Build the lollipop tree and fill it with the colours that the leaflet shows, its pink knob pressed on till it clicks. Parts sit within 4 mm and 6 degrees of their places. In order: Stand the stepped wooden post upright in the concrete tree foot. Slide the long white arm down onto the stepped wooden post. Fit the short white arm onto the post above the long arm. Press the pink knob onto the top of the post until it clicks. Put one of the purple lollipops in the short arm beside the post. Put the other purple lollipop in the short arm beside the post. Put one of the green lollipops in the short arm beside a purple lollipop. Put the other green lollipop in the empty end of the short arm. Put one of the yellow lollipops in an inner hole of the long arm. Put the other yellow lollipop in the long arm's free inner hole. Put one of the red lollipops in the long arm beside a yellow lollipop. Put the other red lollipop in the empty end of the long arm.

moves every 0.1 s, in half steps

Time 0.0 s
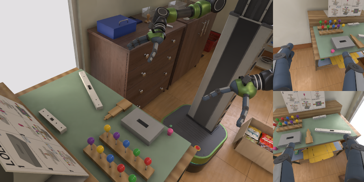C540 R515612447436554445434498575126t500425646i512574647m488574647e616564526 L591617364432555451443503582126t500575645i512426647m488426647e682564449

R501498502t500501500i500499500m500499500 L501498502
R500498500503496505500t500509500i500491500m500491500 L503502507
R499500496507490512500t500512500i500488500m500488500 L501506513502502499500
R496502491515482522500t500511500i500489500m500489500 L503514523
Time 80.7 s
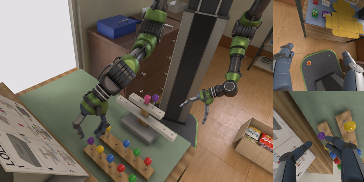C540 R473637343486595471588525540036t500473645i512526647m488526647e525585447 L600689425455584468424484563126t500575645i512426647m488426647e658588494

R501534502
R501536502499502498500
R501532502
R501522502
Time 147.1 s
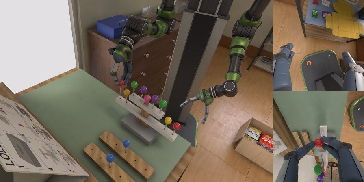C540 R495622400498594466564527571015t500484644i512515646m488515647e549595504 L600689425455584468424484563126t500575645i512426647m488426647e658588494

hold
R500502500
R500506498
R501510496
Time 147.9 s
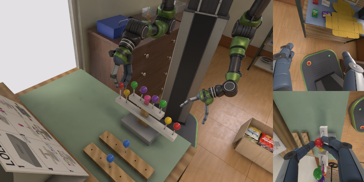C540 R495624399498594466564528571015t500484645i512515646m488515646e549594505 L600689425455584468424484563126t500575645i512426647m488426647e658588494

R500512500
R502512500
R502512500
R501512502
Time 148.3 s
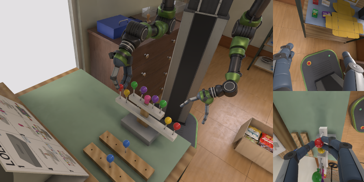C540 R495627399498594466564528571015t500484645i512515646m488515646e550594505 L600689425455583468424484563126t500575645i512426647m488426647e658588494

R500510502
R500508500
hold
hold
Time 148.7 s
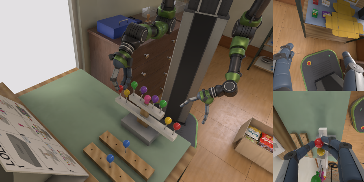C540 R495629399498594466564528571015t500484645i512515646m488515646e550594505 L600689425455583468424484563126t500575645i512426647m488426647e658588494

hold
Rt500514495i500489496m500486494
Rt500505499i500496499m500495499
Rt500499500i500501500m500501500
Rt500498500i500502500m500502500
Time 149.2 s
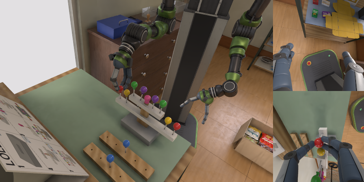C540 R495629399498594466564528571016t500482645i512516646m488515647e550594505 L600689425455583468424484563126t500575645i512426647m488426647e658588494

Rt500497500i500503500m500503500
Rt500496500i500504500m500504500
Rt500492500i500509500m500510500
Rt500494500i500507500m500508500
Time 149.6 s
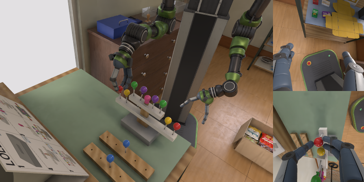C540 R495629399498594466564528571024t500479645i512519646m488519647e550594505 L600689425455583468424484563126t500575645i512426647m488426647e658588494

hold
hold
R501498502t500499500i500501500
R501484502
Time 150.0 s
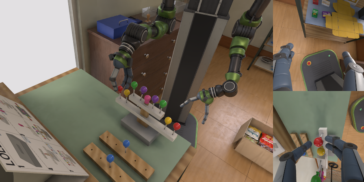C540 R495629399498594466564528571036t500473645i512525646m488526647e550594505 L600689425455583468424484563126t500575645i512426647m488426647e658588494

R500468502
R500454500
R500444500
R500426500
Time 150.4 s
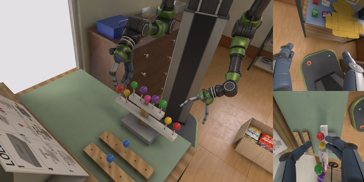C540 R495620399497594466564528571036t500473645i512526646m488526647e549595504 L600689425455583468424484563126t500575645i512426647m488426647e658588494

R500410500
R500394500
R502388500
R502396500
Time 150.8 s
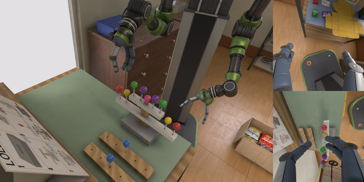C540 R495602399497594466564528571036t500473645i512526646m488526647e546596498 L600689425455583468424484563126t500575645i512426647m488426647e658588494

R501412502
R500440502
R500464502
R500484500
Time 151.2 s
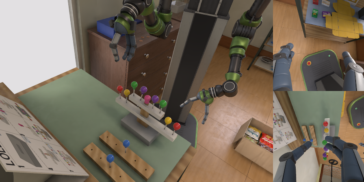C540 R495592399498594466564528571036t500473645i512526646m488526647e542596491 L600689425455584468424484563126t500575645i512426647m488426647e658588494

hold
hold
hold
R507486496
R517474488
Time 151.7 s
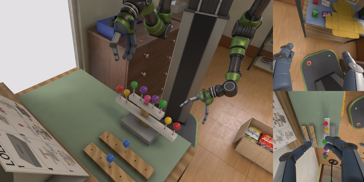C540 R496591399498594466564528571036t500473645i512526646m488526647e541596490 L600689425455584468424484563126t500575645i512426647m488426647e658588494

R540476470
R562492453
R580512436500500498500
R588526428t500498500i500502500m500502500
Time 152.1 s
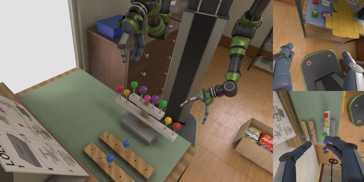C540 R505589391498594466564527571036t500473645i512526646m488526647e539596486 L600689425456584468424484563126t500575645i512426647m488426647e658588494

R593534427
R593536427
R593538427
R591538427
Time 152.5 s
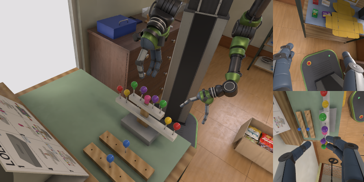C540 R519595379498594466565527571040t500471645i512527646m488528647e540596480 L600689425456584468424484563126t500575645i512426647m488426647e658588494

R586542431
R576544439
R555544457
R533538475
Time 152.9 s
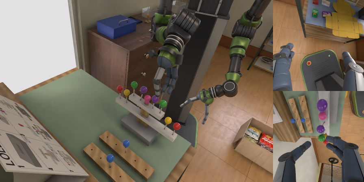C540 R534603366498594466565527571040t500471645i512528646m488528647e542595474 L600689425455584468424484563126t500575645i512426647m488426647e658588494

R514526491
hold
hold
hold
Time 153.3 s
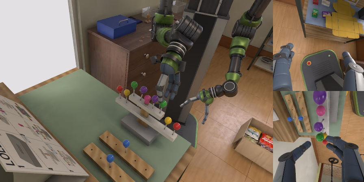C540 R536607364498594466565527571040t500471645i512528646m488528647e542595474 L600689425455584468424484563126t500575645i512426647m488426647e658588494

R499508504
R499520504
R499532504500502500500
R499536504
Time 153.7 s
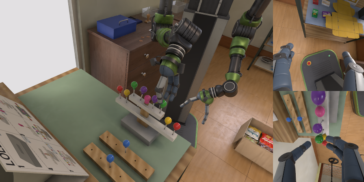C540 R536610364498594466565527571040t500471645i512528646m488528647e542595475 L600689425455584468424484563126t500575645i512426647m488426647e658588494

R501532504
R501524504
R503514505
R503506507
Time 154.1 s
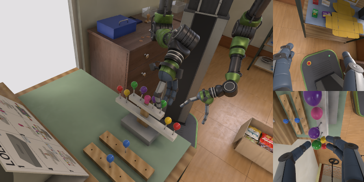C540 R536615365498594466565527571040t500471645i512528646m488528647e542595477 L600689425455584468424484563126t500575645i512426647m488426647e658588494

R504500507
R504498507
R504498507
R504498507
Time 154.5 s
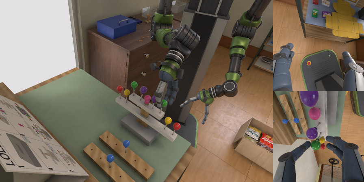C540 R537615366498594466565527571040t500471645i512528646m488528647e542595478 L600689425455584468424484563126t500575645i512426647m488426647e658588494

hold
hold
hold
R500496500
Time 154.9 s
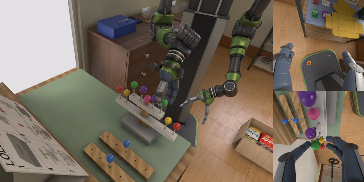C540 R537615366498594466565527571040t500471645i512528646m488528647e542595479 L600689425455584468424484563126t500575645i512426647m488426647e658588494

R497492497
R496478499
R496468501
R486468509
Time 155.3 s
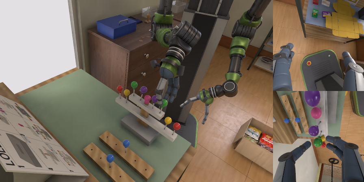C540 R537611366498594466565527571040t500471645i512528646m488528647e542595477 L600689425455584468424484563126t500575645i512426647m488426647e658588494

R474478516500500502500
R462498524
R460516524499500504500
R471528518
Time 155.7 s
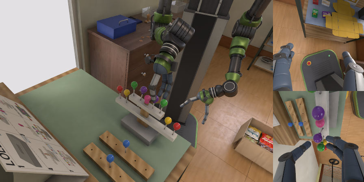C540 R530611369497594466565528571040t500471645i512528646m488528647e541596480 L600689425455584468424484563126t500575645i512426647m488426647e658588494

R487532511
R499522506
R503512505
R505502505
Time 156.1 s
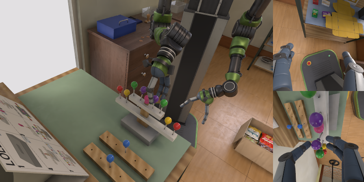C540 R530615370496594466565529571040t500471645i512528646m488528647e541596483 L600689425455584468424484563126t500575645i512426647m488426647e658588494

R504500507
R504498507
R504498507
R504498507
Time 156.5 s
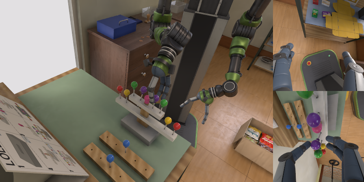C540 R530615371496594466565528571040t500471645i512528646m488528647e541596484 L600689425455584468424484563126t500575645i512426647m488426647e658588494

hold
R503500505
hold
hold
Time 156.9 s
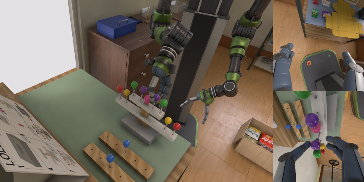C540 R531615372496594466565528571040t500471645i512528646m488528647e541596485 L600689425455584468424484563126t500575645i512426647m488426647e658588494

hold
R498496500
R497490497
R497476497501500502500
R495462503503500505500
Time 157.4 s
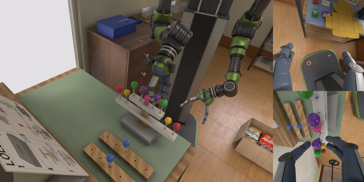C540 R530614371496594466565529571040t500471645i512528646m488528647e541596484 L600689425455584468424484563126t500575645i512426647m488426647e658588494

R479454518505502513500
R464456533510504521500
R454472541511504525500
R456492541511504523500
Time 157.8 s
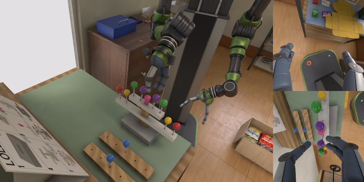C540 R526607375488595470563531571040t500471645i512528646m488528647e541596483 L600689425455584468424484563126t500575645i512426647m488426647e658588494

R469516528509502516500
R484528515504502509500
R493524503
R496512499
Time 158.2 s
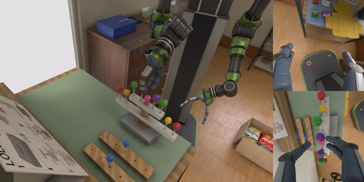C540 R521610379478594474561534572040t500471645i512528646m488528647e541596486 L600689425455584468424484563126t500575645i512426647m488426647e658588494

R497502497
R497500497
R497500495
R497500495
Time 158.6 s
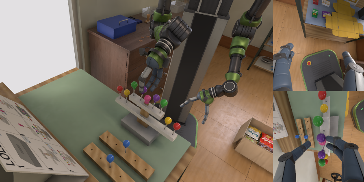C540 R520610379478594474561534572040t500471645i512528646m488528647e541596485 L600689425455584468424484563126t500575645i512426647m488426647e658588494

R497498495
R497498497
hold
hold
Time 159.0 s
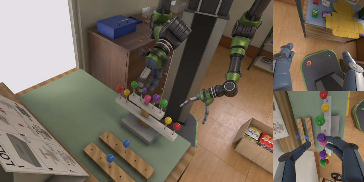C540 R520610378478594474561534572040t500471645i512528646m488528647e541596484 L600689425455584468424484563126t500575645i512426647m488426647e658588494

hold
R501496504
R503490505
R503476505
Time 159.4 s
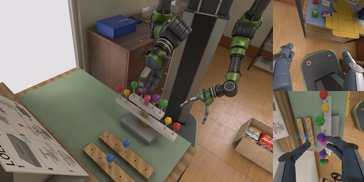C540 R520610378478594474561534572040t500471645i512528646m488528647e541596485 L600689425455584468424484563126t500575645i512426647m488426647e658588494

R503462505
R512444511
R524432520
R545432535
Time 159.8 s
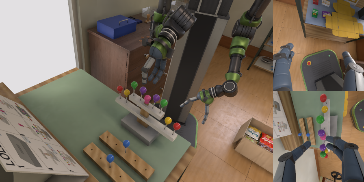C540 R522600380478594474561534572040t500471645i512528646m488528647e541596482 L600689425455584468424484563126t500575645i512426647m488426647e658588494

R561442545
R558468542
R542490532
R521502517
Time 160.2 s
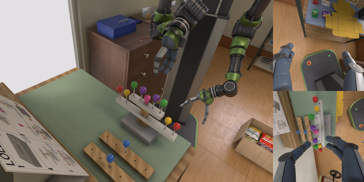C540 R532594386478594474561534572040t500471645i512528646m488528647e542596483 L600689425455583468424484563126t500575645i512426647m488426647e658588494

hold
hold
hold
hold
